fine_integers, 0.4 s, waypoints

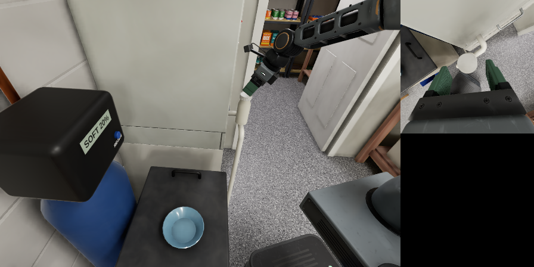R 559 210 263, 32 33 -89, 71 -70 0, 70. Camera -40 587 592, 74 -22 -64, -27 -96 2
55943,21028,26348,-26610,-11169,-6459,7000

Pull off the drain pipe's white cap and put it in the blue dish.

57367,22187,23229,-26318,-11469,-6677,7000
